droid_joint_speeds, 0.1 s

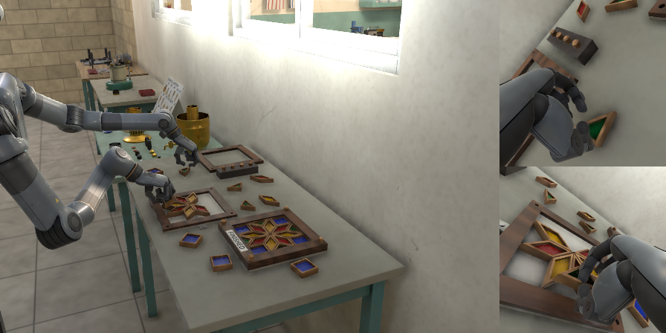R joints 20 13 -59 99 -24 -87 79, 510 15 872, 18 -4 -98, 95 -25 19, 0, tips 17 37 108, 25 54 109, 6 45 63, -14 43 56. L joints 37 44 -32 65 58 -56 -6, 686 357 855, -11 4 -99, -95 30 12, 4, tips 17 -32 108, 25 -61 109, 6 -43 75, -13 -40 67. Torso joints 710. Base. Camera 242 -1384 1547, 36 86 -37, 92 -39 -2

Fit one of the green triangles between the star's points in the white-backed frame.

[-0.09, 0.07, -0.08, -0.07, -0.11, 0.24, 0.12, 1.00, 0.000, 0.000, 0.000, 0.000, 0.000, 0.000, 0.000, 0.000, 0.000, 0.000, 0.000, 0.000, 0.00, 0.00, 0.00, 0.00, 0.00, 0.00, 0.00, 0.96, 0.000, 0.000, 0.000, 0.000, 0.000, 0.000, 0.000, 0.000, 0.000, 0.000, 0.000, 0.000, 0.000, 0.000, 0.000, 0.00]
